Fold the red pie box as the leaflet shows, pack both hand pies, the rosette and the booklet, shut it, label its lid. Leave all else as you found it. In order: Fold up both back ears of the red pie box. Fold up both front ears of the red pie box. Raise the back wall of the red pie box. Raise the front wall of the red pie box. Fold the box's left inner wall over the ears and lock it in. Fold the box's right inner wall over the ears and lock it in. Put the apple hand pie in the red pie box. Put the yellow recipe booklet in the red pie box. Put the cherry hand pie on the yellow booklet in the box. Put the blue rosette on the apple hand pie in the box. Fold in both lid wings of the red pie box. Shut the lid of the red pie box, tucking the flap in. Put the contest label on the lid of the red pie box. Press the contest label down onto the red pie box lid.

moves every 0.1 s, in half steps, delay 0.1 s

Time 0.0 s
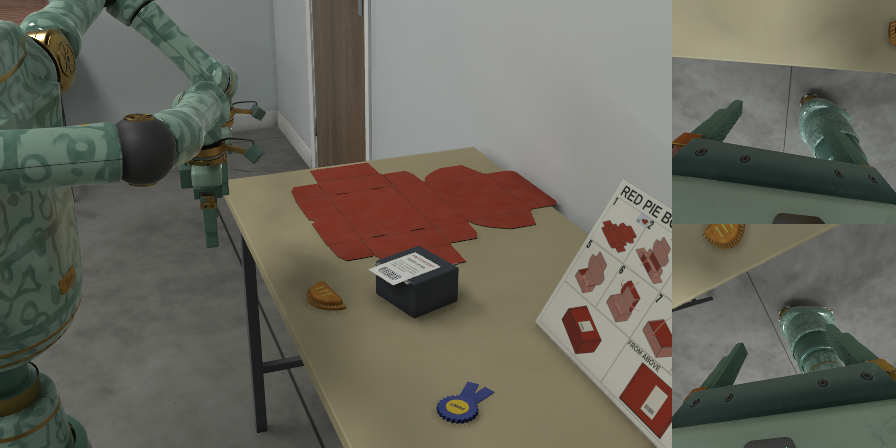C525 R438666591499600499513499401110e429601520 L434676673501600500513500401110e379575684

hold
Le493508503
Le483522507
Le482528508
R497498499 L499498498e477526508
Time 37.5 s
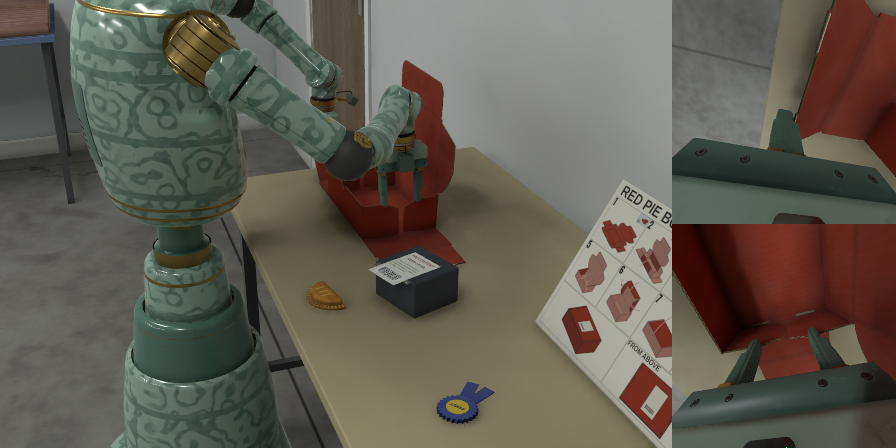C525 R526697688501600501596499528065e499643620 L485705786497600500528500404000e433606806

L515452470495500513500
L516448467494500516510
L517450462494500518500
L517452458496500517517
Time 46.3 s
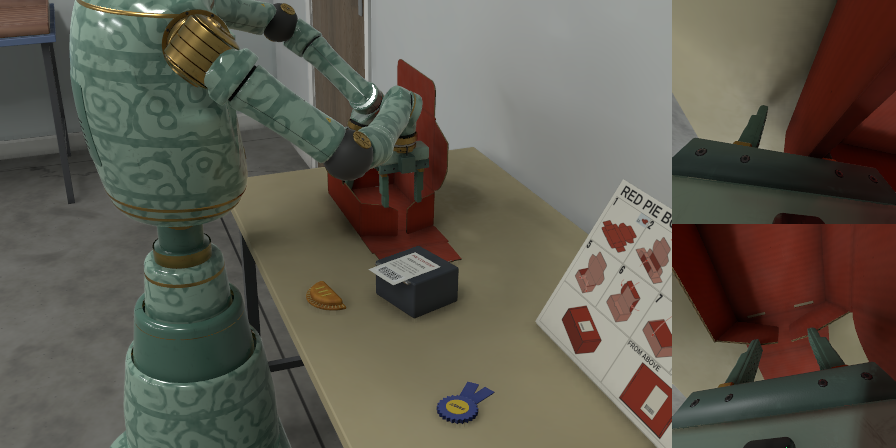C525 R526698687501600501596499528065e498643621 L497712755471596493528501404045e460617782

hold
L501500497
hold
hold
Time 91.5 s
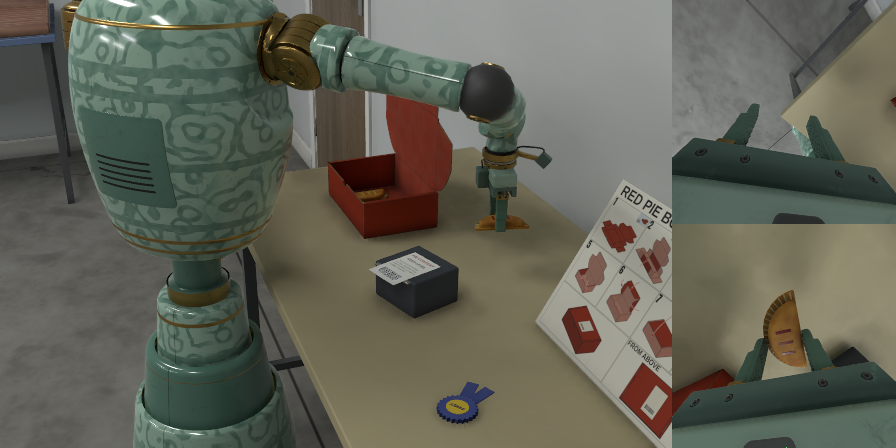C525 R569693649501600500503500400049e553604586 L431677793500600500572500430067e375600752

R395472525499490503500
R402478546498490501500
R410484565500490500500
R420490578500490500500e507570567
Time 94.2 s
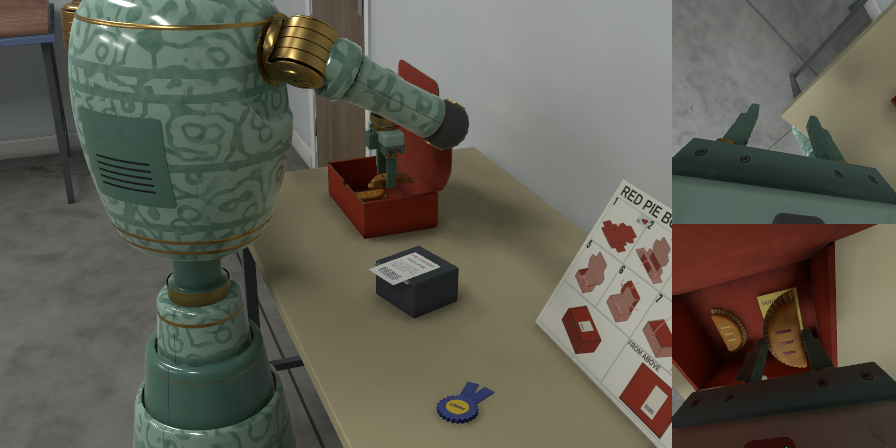C525 R519696707500600500530500405049e543635638 L431677793500600500572500430067e375600752

R502588504500500500500
R499564498
R499538498
R499518498
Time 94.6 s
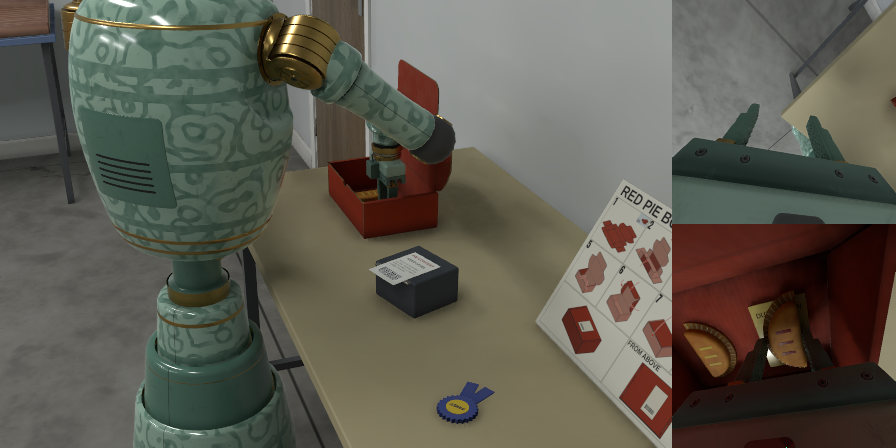C525 R520712708500600499530500405049e537643639 L431677793500600500572500430067e375600752

R500504500502500499517
hold
hold
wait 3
R499452498 L500452500
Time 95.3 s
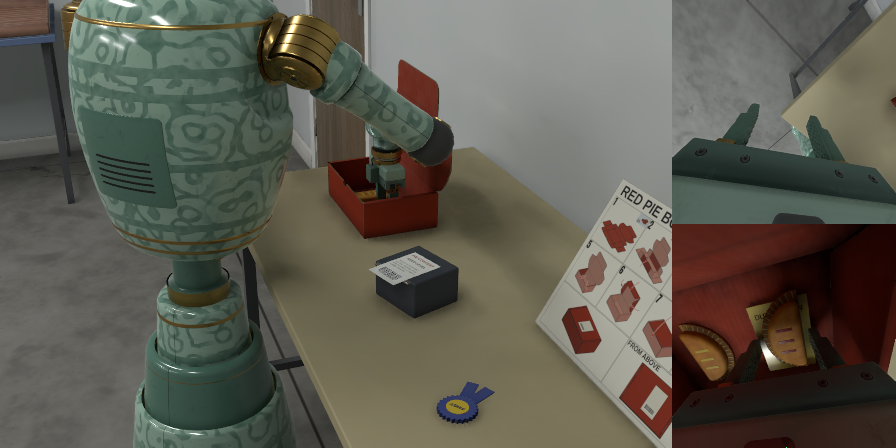C525 R520713708500600500530500405066e536644638 L431677793500600500572500430067e375600752

R499404498 L500412500
R502384499 L499428498
R503388492
R517404469 L500496500
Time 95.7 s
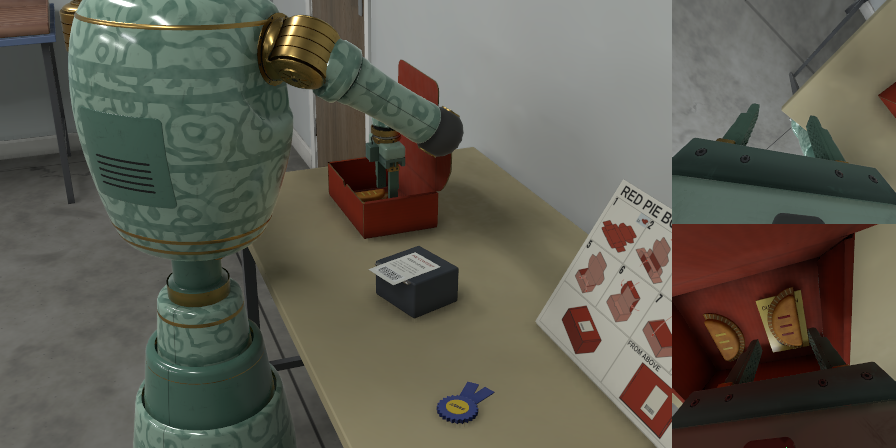C525 R520697707500600501530501405066e542637638 L431665793500600501571500430067e373594752

R533424440
R545446418e540460420
R549460405e533462405
R547464402
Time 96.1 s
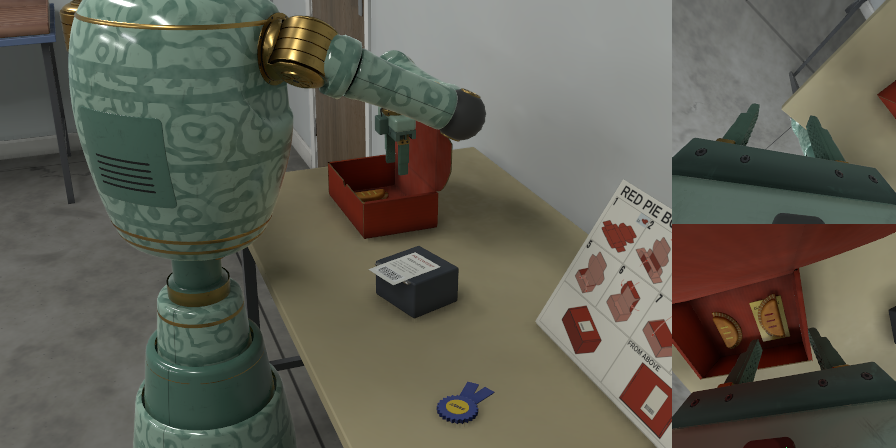C525 R526681696500600501530501405066e550627628 L431664793500600500571500430067e373593752

R545460402
R549456407498498501500
R555454409
R562462412
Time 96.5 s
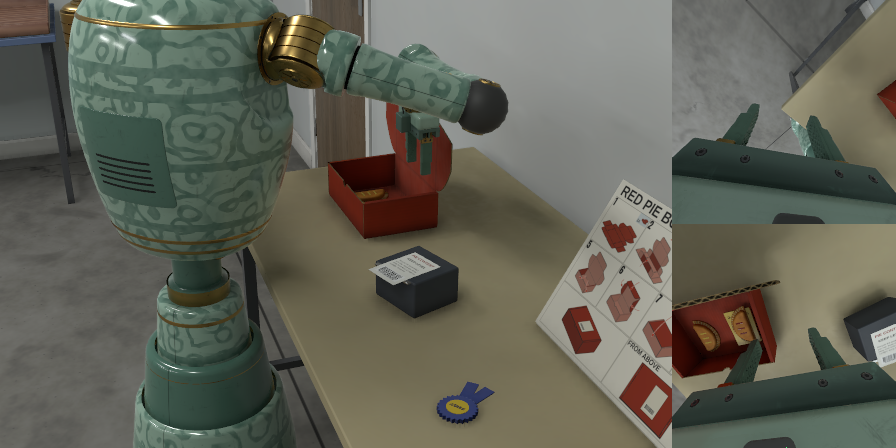C525 R536673676500600501530501405066e555615605 L431664793500600500571500430067e373593752

R567478413
R570500414497500499500
R569520418
R560544431
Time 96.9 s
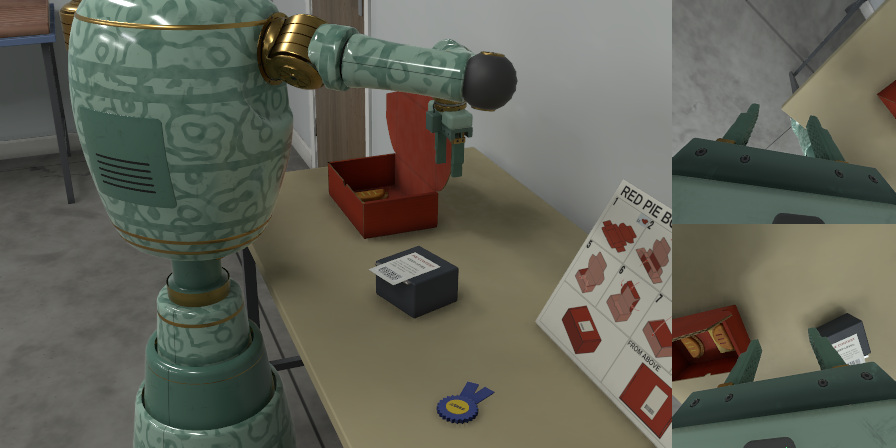C525 R550668657500600500530500405066e553598586 L431664793500600500571500430067e373593752

R547558447
R526542469
hold
R499500498
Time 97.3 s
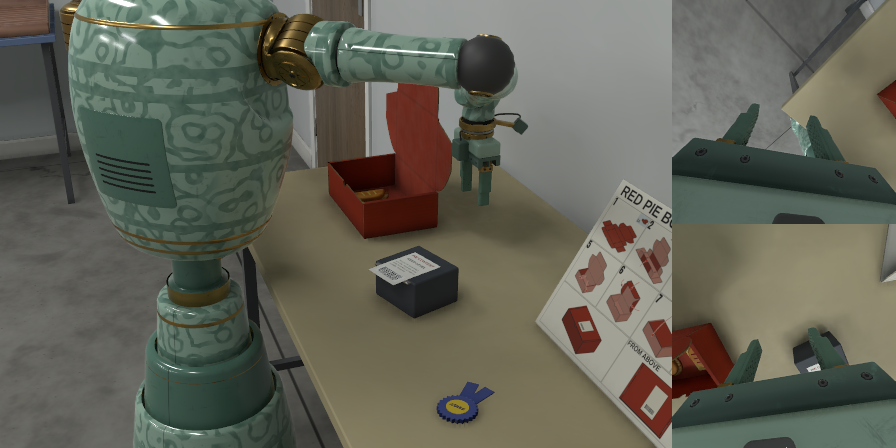C525 R560678646500600500530500405066e551592581 L431664793500600500571500430067e373593752

hold
hold
hold
B500501497
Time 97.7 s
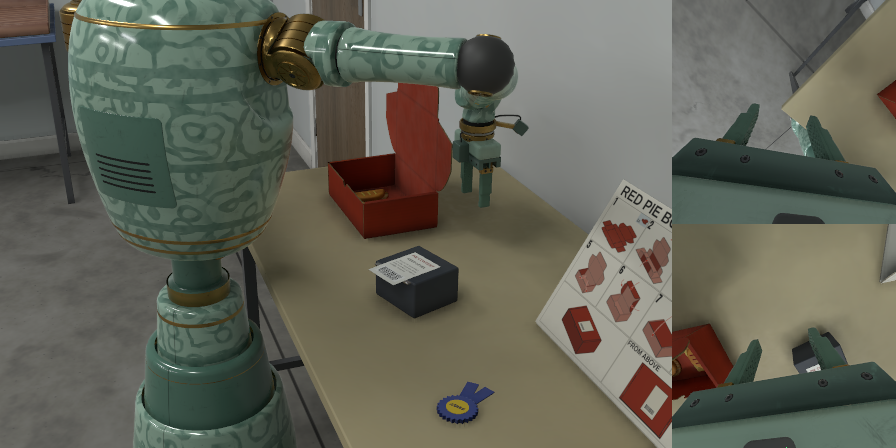C525 R560678645500600500530500405066e551592580 L431664793500600500571500430067e373593752

B502504488
B504509474
B506514460
B508518449
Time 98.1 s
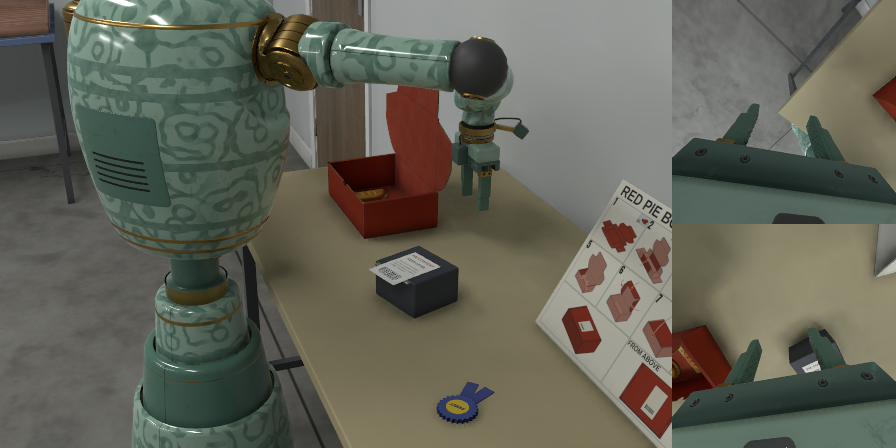C525 R558678640500600500525500403066e547592577 L438664794500600500568500426067e376593755

B510521440
B511523433
B511525428
B512526425
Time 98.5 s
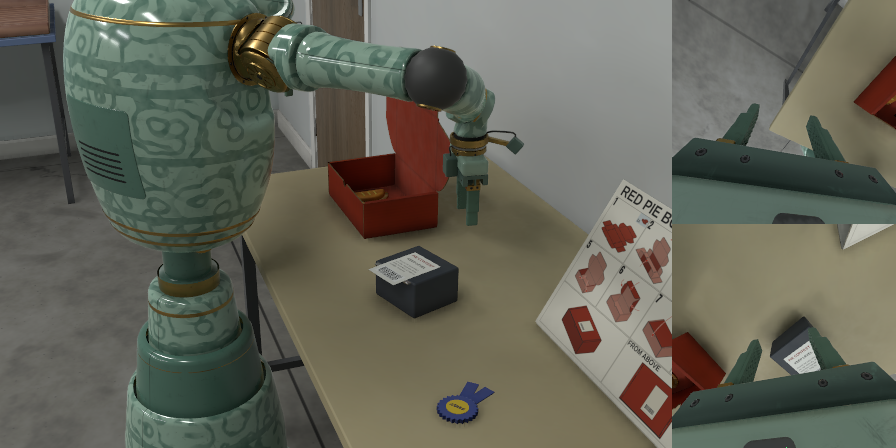C525 R551678623500600500506500400066e530592564 L461664797500600500553500415067e393593769

B512526426
B512524429
B510522435
B509520443
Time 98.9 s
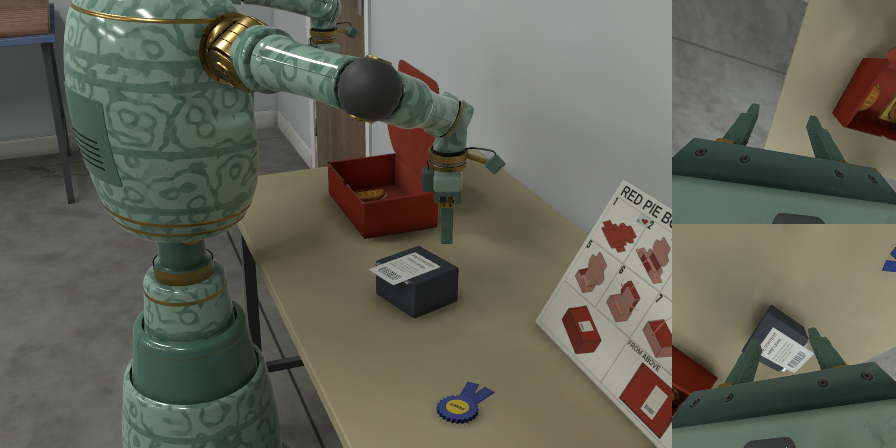C525 R539678605500600500484500401066e505592552 L489664794500600500533500406067e417593783

B507516453
B505512465
B503508479
B501503492
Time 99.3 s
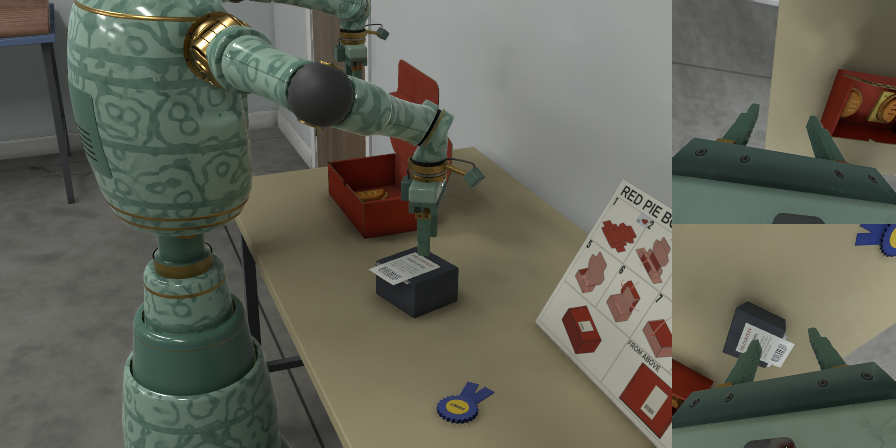C525 R530678596500600500472500404066e488592547 L505664790500600500520500402067e434593788

hold
hold
hold
hold
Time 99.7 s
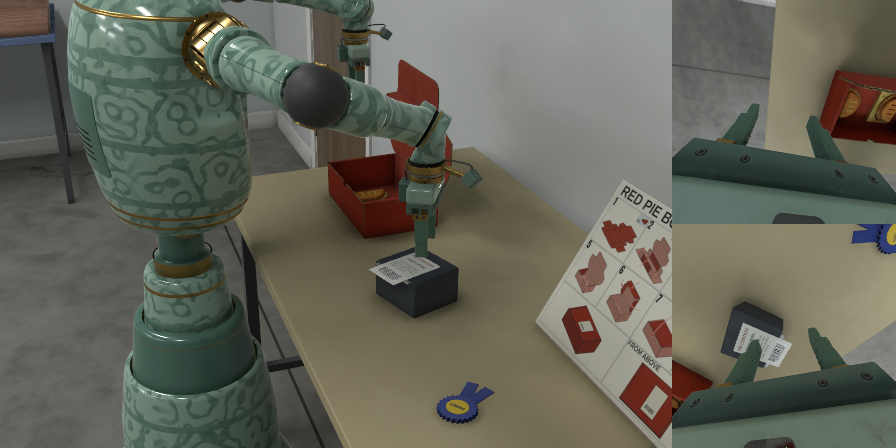C525 R530678595500600500471500404066e486592547 L506664789500600500520500402067e435593789

R503482466500480500500
R505472430500458500503
R505490406500450500500
R508516397498450501503
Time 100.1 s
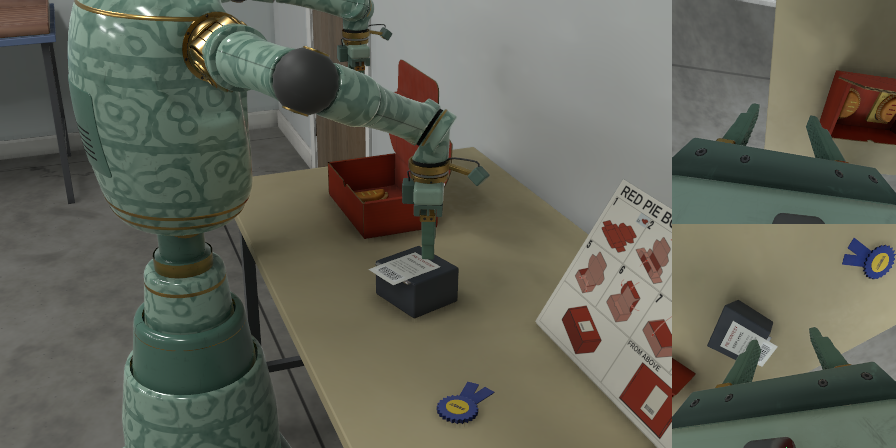C525 R531675586500600500490500400069e483586545 L506664790500600500520500402067e435593789

R511528393498452501500
R513530392500452500503
R510532391499450498500
R508534392497450499503
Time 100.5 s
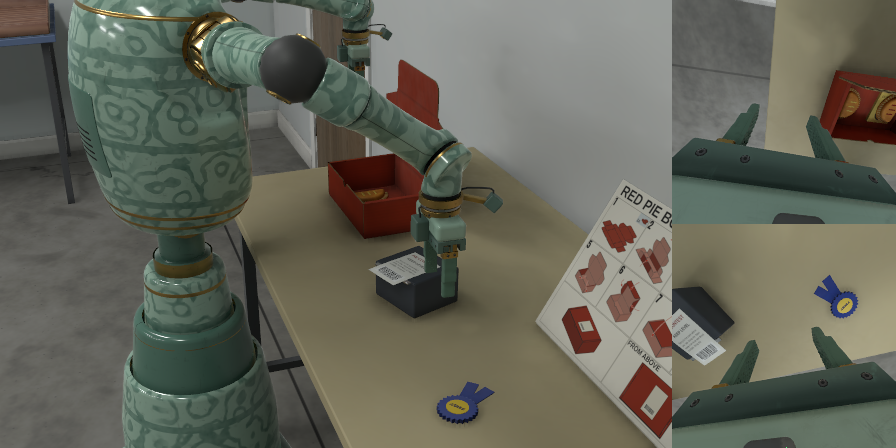C525 R533681563500600501526501403075e479582544 L506664790500600500520500402067e435593789

R509538394498450501500
R510540396498450501503
R510540398497450499500
R508544403499452498500
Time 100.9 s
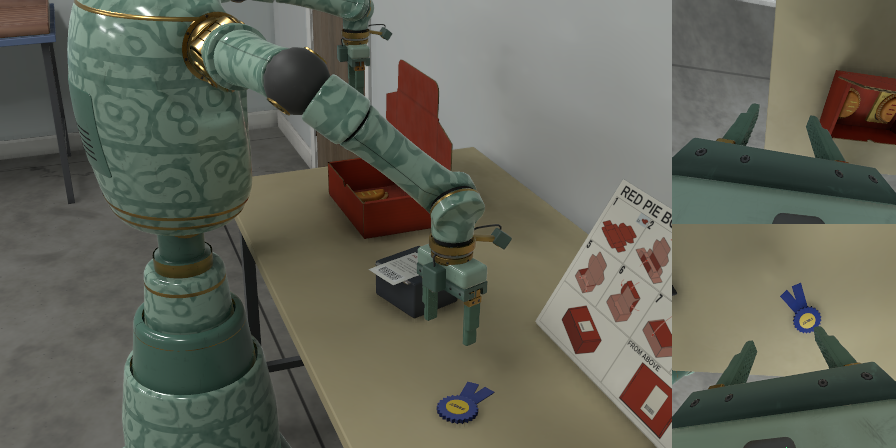C525 R535689540500600500559501419081e480586544 L506664790500600500520500402067e435593789

R505552430500458500500
R503556462498466501500
R500538485497480499500
R498514496
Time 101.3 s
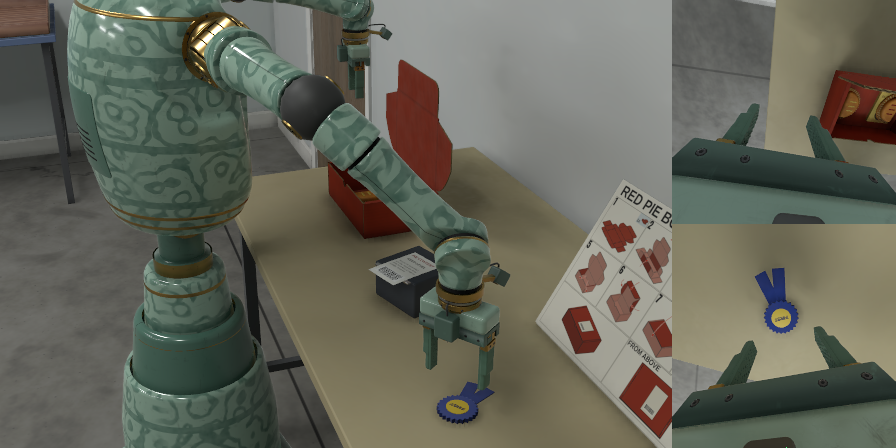C525 R536700526500600500579500439081e485596546 L506664790500600500520500402067e435593789

R498502501
hold
R502506504
R503534512
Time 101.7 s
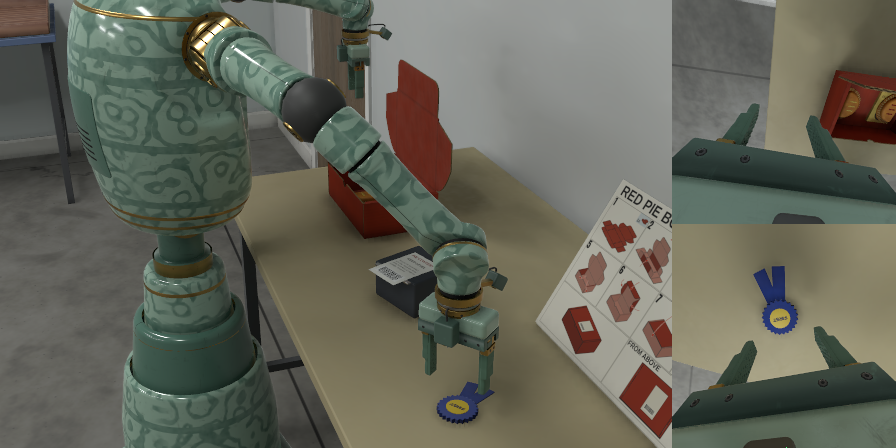C525 R536701526500600500580500440081e485597546 L506664790500600500520500402067e435593789

R505564517501498502497
R504566514
R502552506500500500497
R499536498
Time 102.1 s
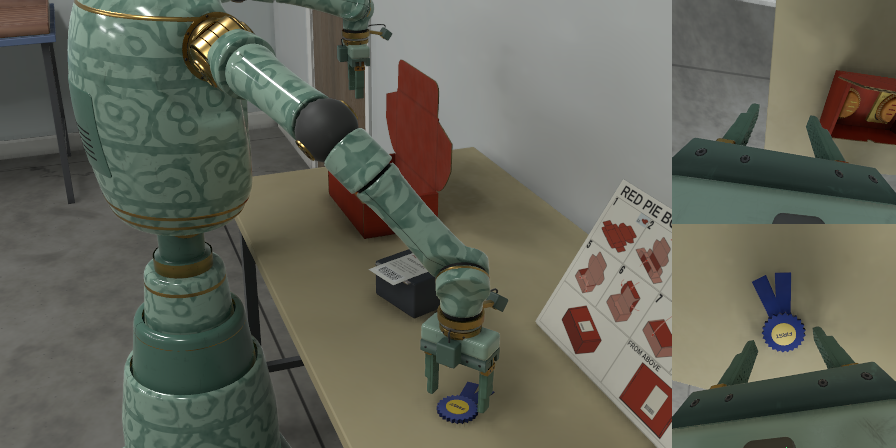C525 R537713529499600500580501440075e489606550 L506664790500600500520500402067e435593789

R497526499499500498497
hold
R500504500500500500497
hold
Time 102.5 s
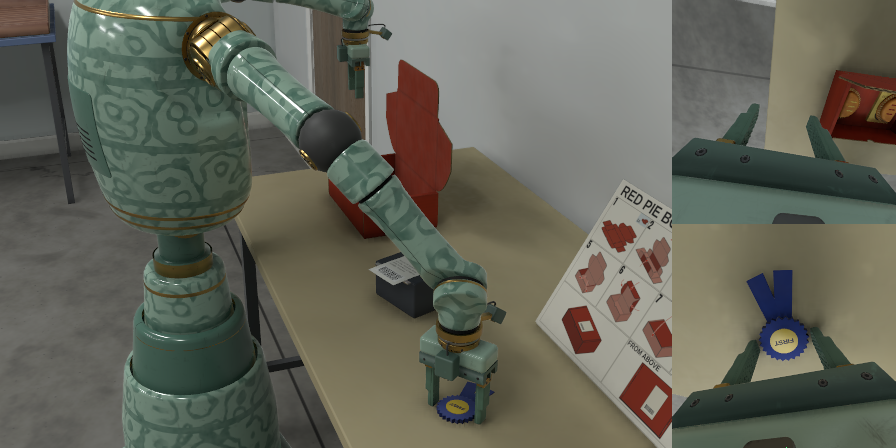C525 R536717529500600500580500440069e491611552 L506664790500600500520500402067e435593789

R502502499499500498497
hold
R502502499499500498497
hold
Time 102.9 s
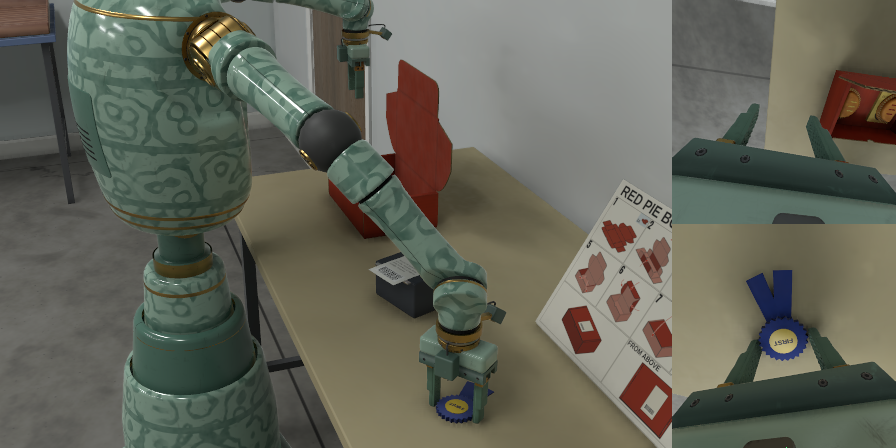C525 R536717529500600500580500440066e491611552 L506664790500600500520500402067e435593789

hold
hold
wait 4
R502492499
R501456508499502498500
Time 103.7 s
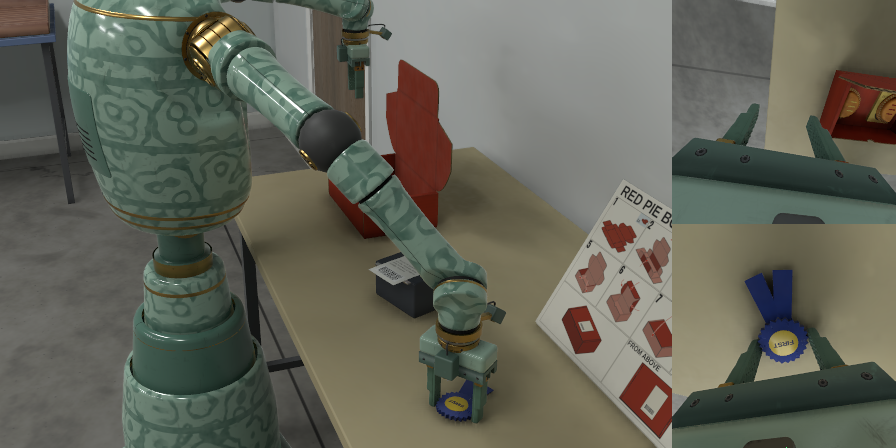C525 R536717529499600500580501440065e491611552 L506664790500600500520500402067e435593789

R494418522
R485410550500504500500
R477426577500504500500
R475444593500506500500
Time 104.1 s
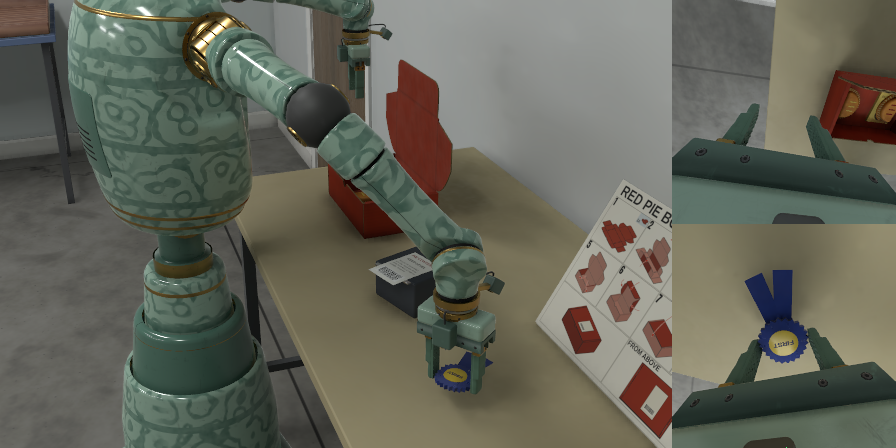C525 R535704534500600500579500439065e486597546 L506664790500600500520500402067e435593789

R474454601500506500500e470460487
R473462605503506501500
R472466608503506501500
R475472609501506502500
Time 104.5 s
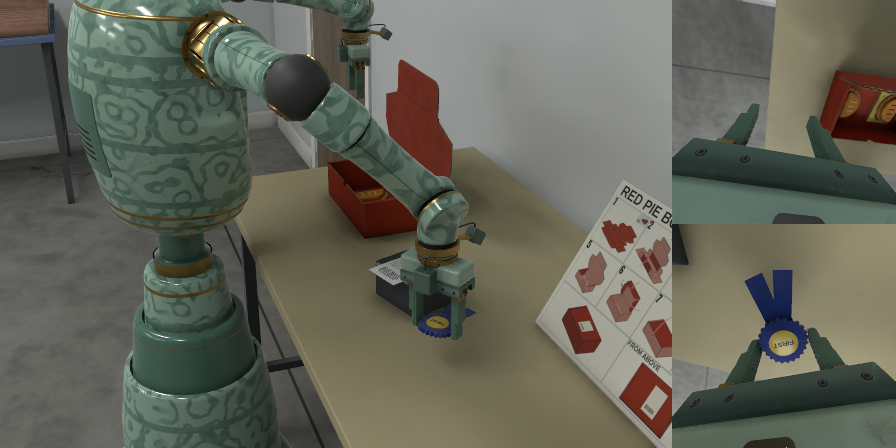C525 R530694556500600500576499435065e479587544 L506664790500600500520500402067e435593789

R479476609500506500500
R482480610502506499500
R485484611503506501500
R487488612501506502500
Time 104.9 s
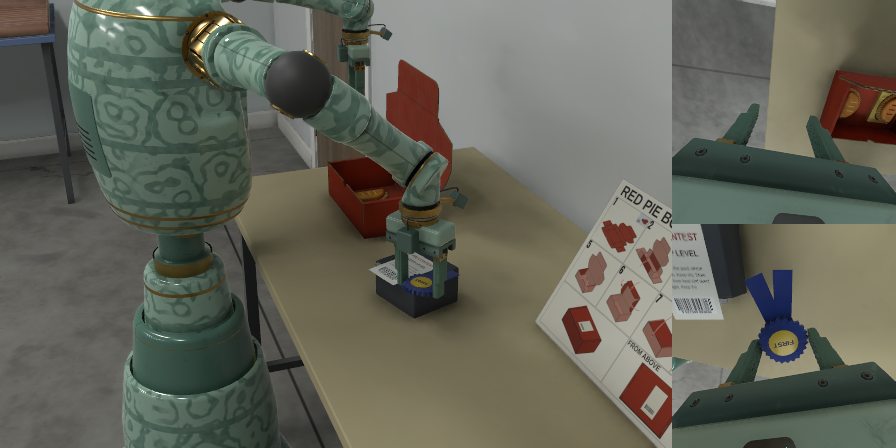C525 R526688579500600500573499432065e481588544 L506664790500600500520500402067e435593789

R490490613500506500500
R492492612502506499500
R493496612503506501500
R494498613501506502500
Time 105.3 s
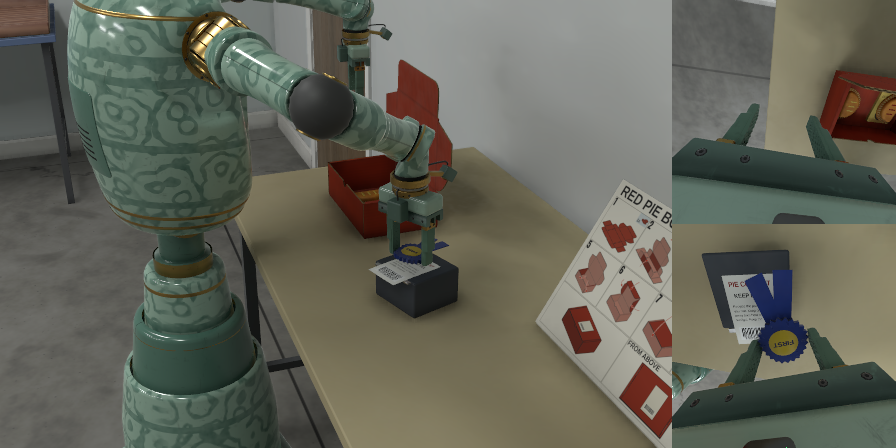C525 R524686603500600500571500429065e489598549 L506664790500600500520500402067e435593789

R492498614500506500500e558564560
R492496612502506499500e555558568
R492496612502506499500e552558576
R487496612502508499500e550554585
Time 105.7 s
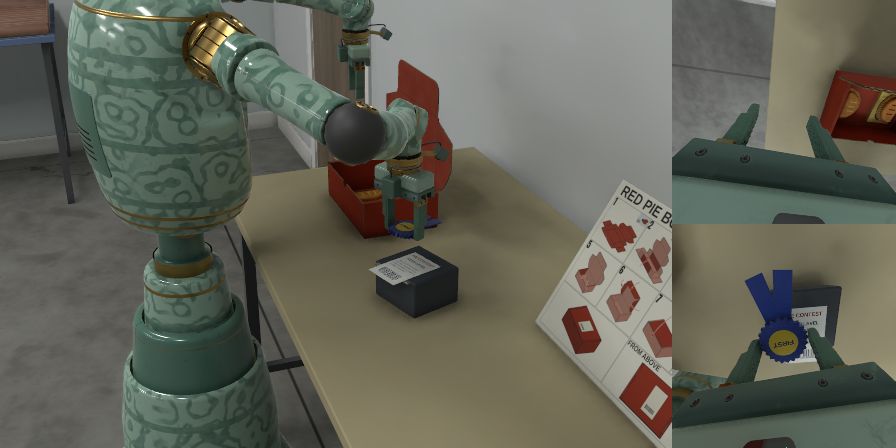C525 R523685628500600500568500426065e501612561 L506664790500600500520500402067e435593789

R485496611501506502500e548542592
R485494611501506502500
R480492611502506499500
R477492610502506499500
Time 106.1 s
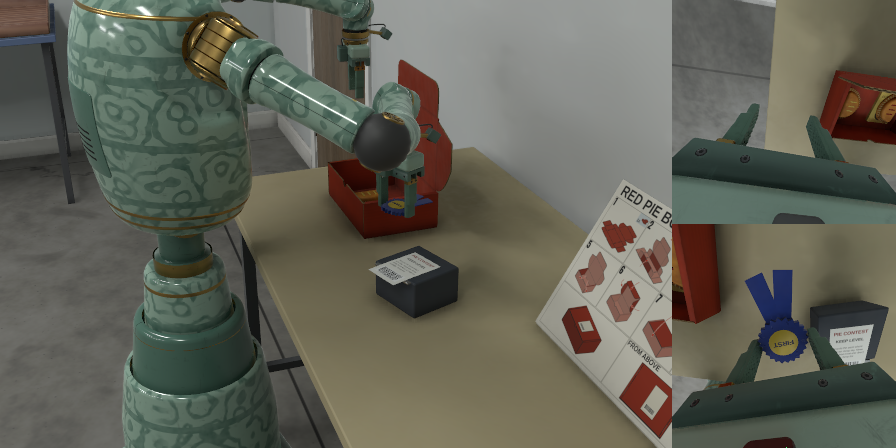C525 R520685652499600500564500423065e512622581 L506664790500600500520500402067e435593789

R476492611500506500500
R476492611500506500500
R476492611502506499500
R477494610503506501500
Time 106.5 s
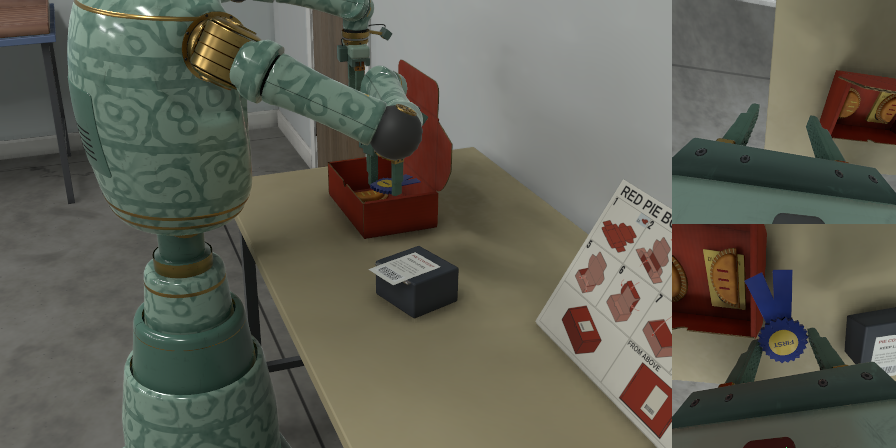C525 R516683676500600499560499420065e518626604 L506664790500600500520500402067e435593789

R479498609503506501500
R482500610502506499500e483508607
R483500612502506499500e475506609
R485504611502506499500e466502608
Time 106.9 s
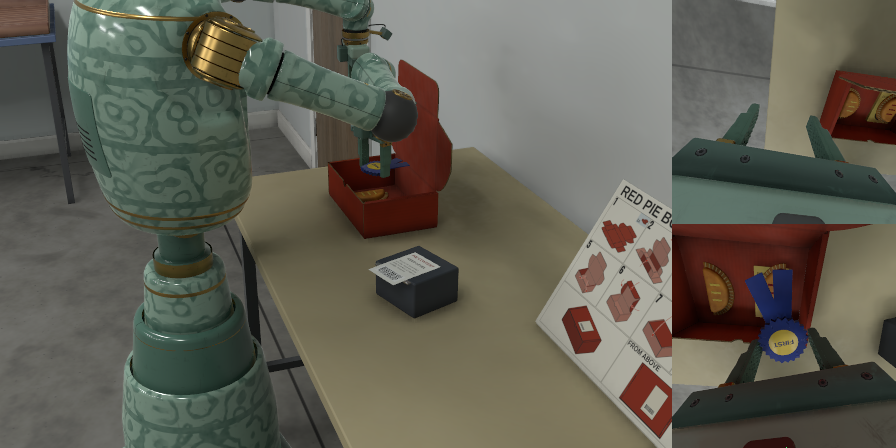C525 R512683700500600499557500418065e517627628 L506664790500600500520500402067e435593789

R486508608502506499500e457500603
R486516593503504501500
R489526576503504501500
R494530553
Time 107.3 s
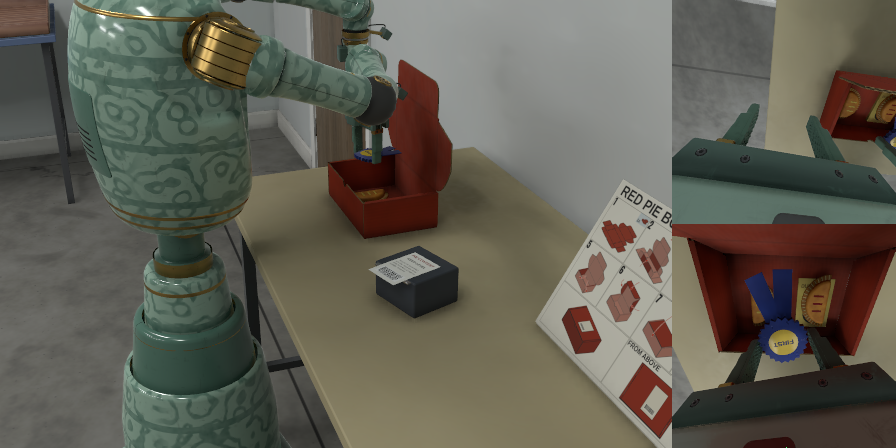C525 R509685724500600499553500415065e509626651 L506664790500600500520500402067e435593789

R497530534502502499500
R500520515
hold
R501500497
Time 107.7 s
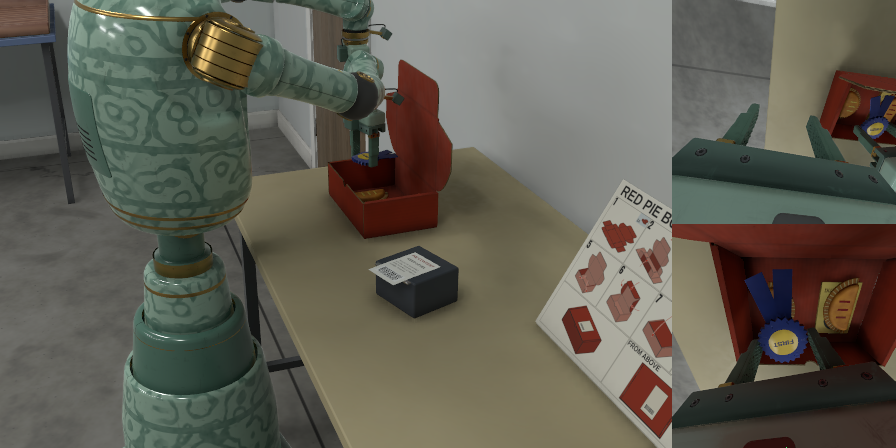C525 R508690732500600500552500414065e502627660 L506664790500600500520500402067e435593789

hold
R501506502
R504536509
R506570515
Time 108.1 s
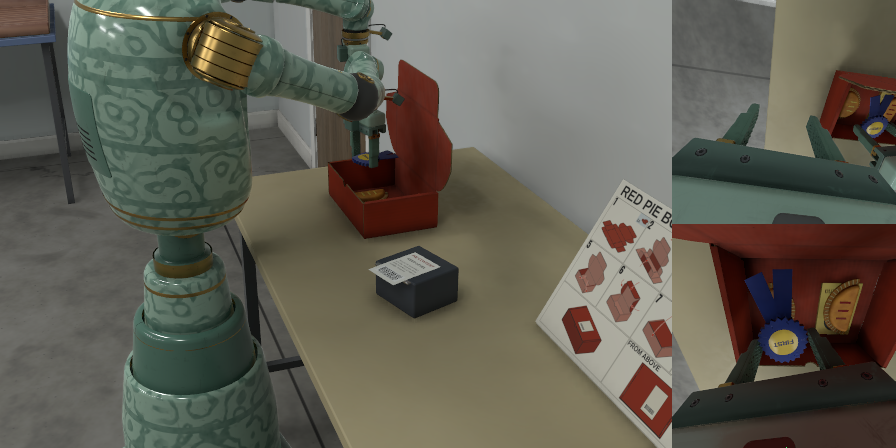C525 R508691732500600500552500414065e502628660 L506664790500600500520500402067e435593789

R505584511
R502578504499498498500
R499558498
R497538499
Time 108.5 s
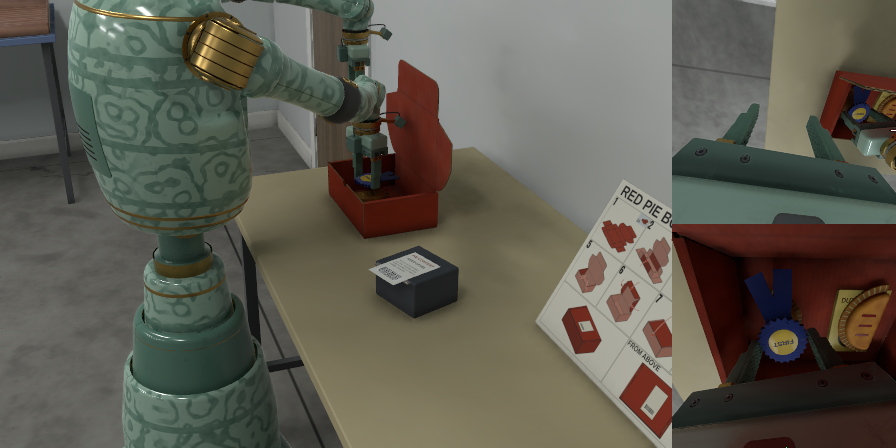C525 R509706735500600500552500415065e493631667 L506664790500600500520500402067e435593789

R500518500
R500504500502500499513
hold
hold
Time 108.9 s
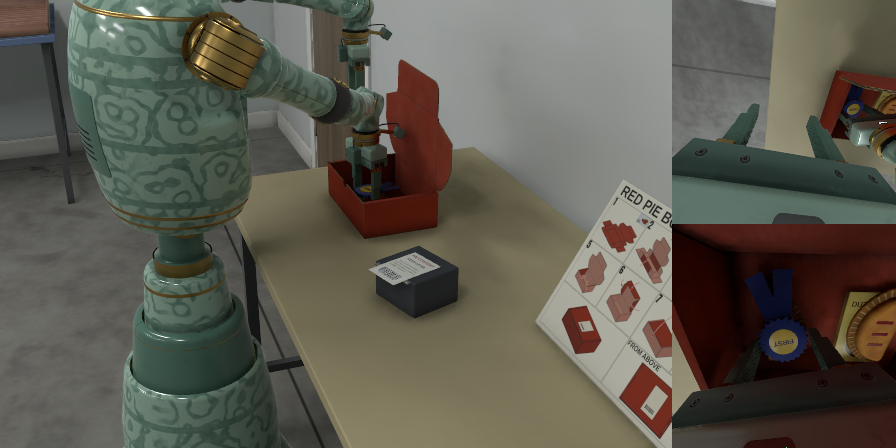C525 R509711735500600500552500415078e489632669 L506664790500600500520500402067e435593789

hold
hold
hold
R500452500 L501478497497516499500
R500404500 L502456495496534500497
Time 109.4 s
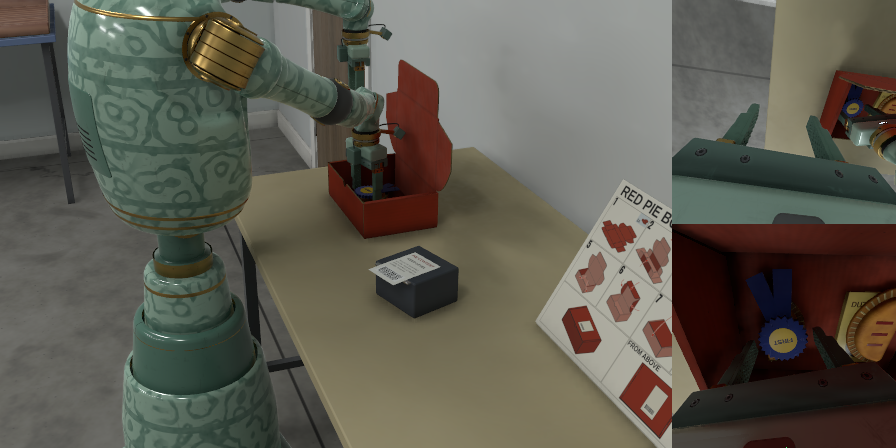C525 R509711734500600500552500415078e490632669 L506664790500600500518500402067e435593789

R502382499503496501500e556468469 L506448493496540500500
R501384497505490502500e554462473 L506450493495540498497
R508392483508478503500 L508450492497540497500
R517404462512468503494 L509452490497540497497
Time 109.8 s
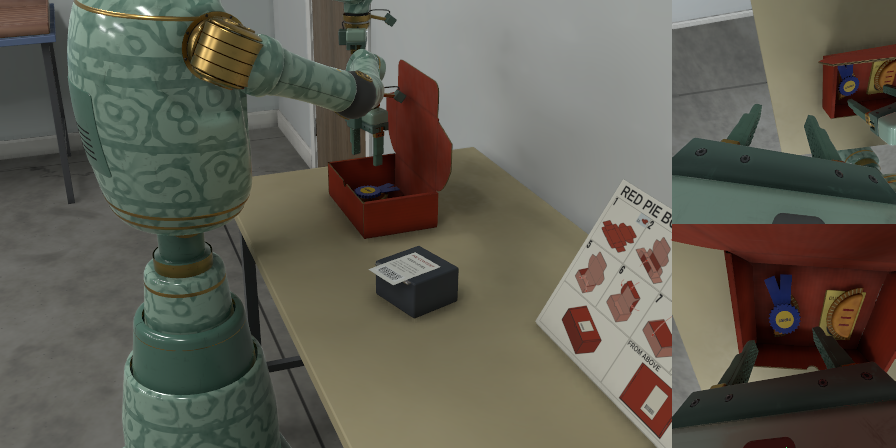C525 R509687734500600503557503418078e501627661 L507653789501600496489496401061e435590789

R524414440515462504500 L513452484495540498500
R529422425516462502494 L518454481495540498497
R530428418516462502500 L523462477497538497500
R529430416515462500495 L527470471496538495497
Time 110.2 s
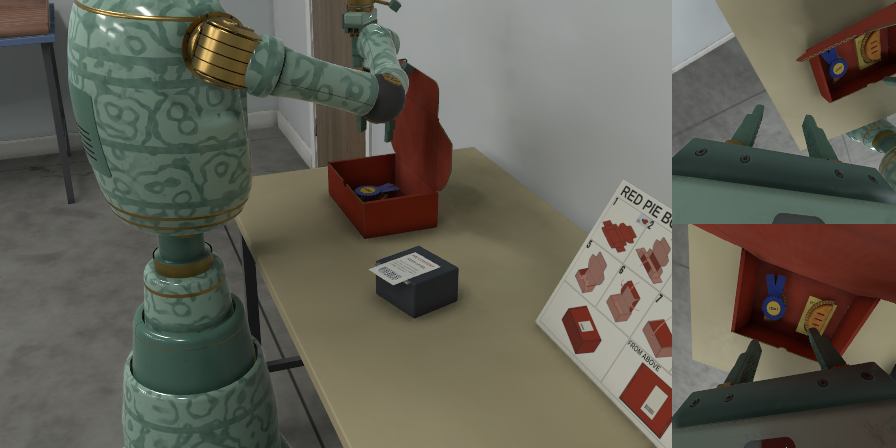C525 R514669721496599514577512437067e514624644 L510643785501600493459494409055e437587787

R531432415517462499500 L530478468496540495500
R535434415518462497496 L531488465496540495496
R545440418518464497500 L532500462496540495500
R553444421518464497495e506490413 L533510466496540495497
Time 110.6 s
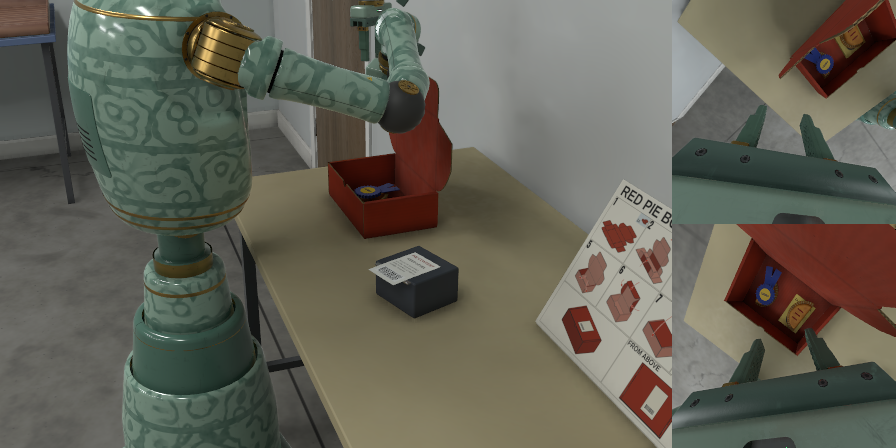C525 R522655703492596526591517463058e521621621 L517639778502599489434493425048e443587783

R565450424517464495500e498496425 L530524474497538493500
R577460430517464493495e496500439 L527534482497538493500
R588474441518464492500 L523542488497540493500
R592488450520466491496 L520542491497538493500
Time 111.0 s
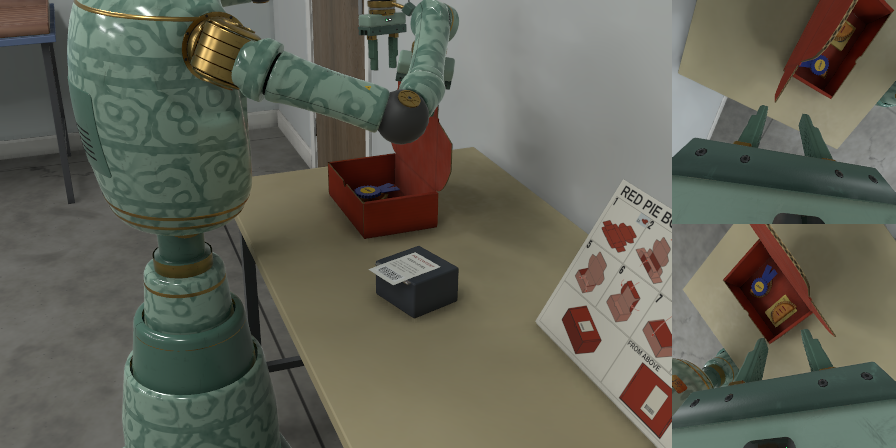C525 R536645688487592536598517491048e521620605 L523645773503599486414495449045e449592777

R583518460519466489500 L515534494498530494500
R567550469519466488500 L507524497498522496500
R539580485520468487500 L501516497498514496500
R514592498520472487500 L500510500498508496500
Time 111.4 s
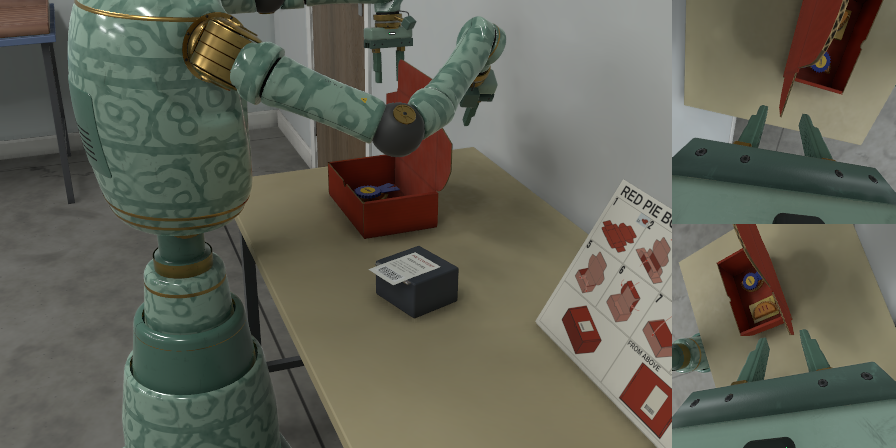C525 R553652680483587547598509519044e518624601 L526652772503599483405497468045e452598774

R501564502511482491500
hold
hold
hold
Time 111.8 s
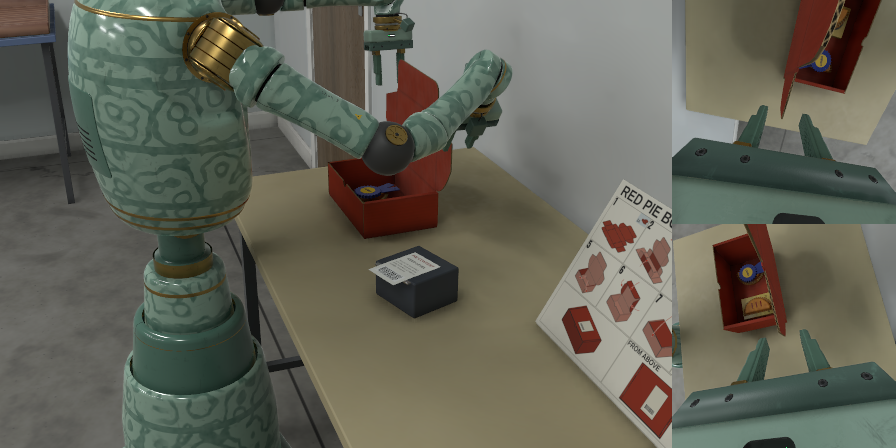C525 R554662680482584551595503530044e514633601 L526653772504598483405498470045e452599774

hold
R498500501
hold
hold
R498498501
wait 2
R494512507502500499500 L498516496500504500500
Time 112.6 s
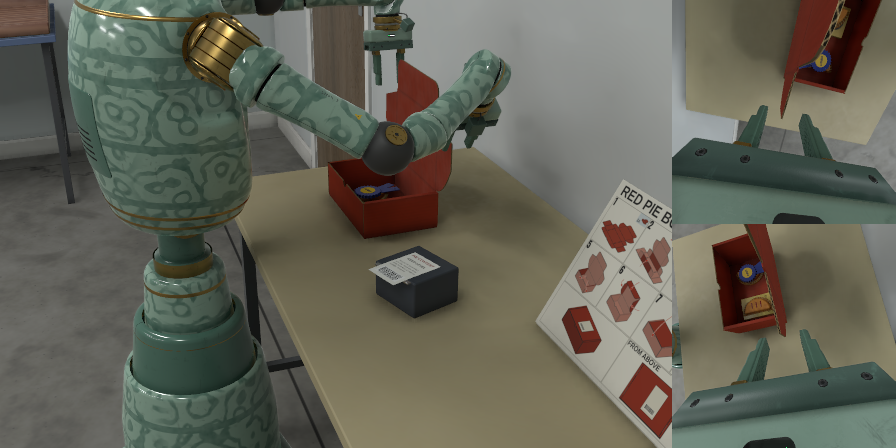C525 R554662680482584551595503530044e514633601 L526653772504598483405498470045e452599774

R488526514 L498534494
R487538521e486528517 L499546492
R489540524 L499546494502502499500
R493530518 L499534494
